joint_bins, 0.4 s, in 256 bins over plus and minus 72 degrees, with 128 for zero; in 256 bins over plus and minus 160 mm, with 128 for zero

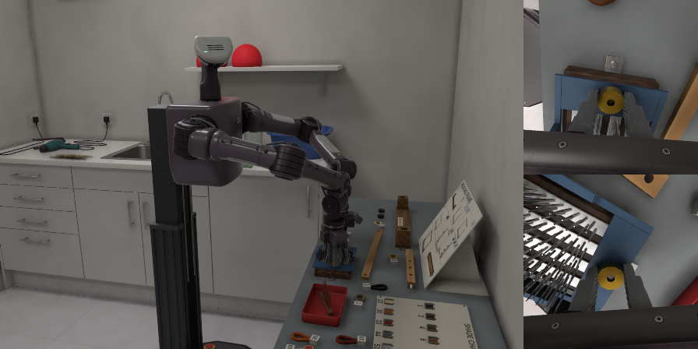R joints 81 5 -111 73 -66 -2 -54, 475 9 56, 0 0 -100, 55 -83 0, 29. L joints 76 37 -102 89 -69 -11 56, 473 172 55, 0 0 -100, 100 8 0, 28. Torso joints 760. Base. Camera 662 -1529 768, -26 93 -25, 96 27 -2

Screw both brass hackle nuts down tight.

118 131 143 125 119 116 204 1 136 126 116 129 134 133 48 0 128 128 128 128
